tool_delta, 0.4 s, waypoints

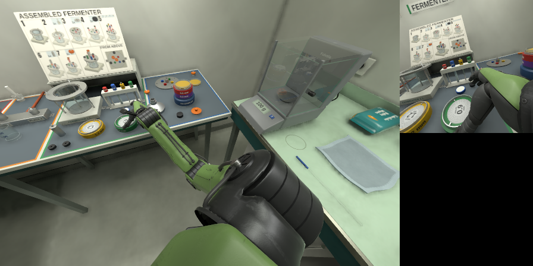R -346 450 504, -76 64 12, 2 -16 99, 96, tips 15 -22 117, 21 116 118, 4 117 119, -12 117 115. Base. Camera 517, 0 75 66, 100 0 0

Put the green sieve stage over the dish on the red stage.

R501500514501500499500t500500500i500500500m500500500r500501500 B500500500
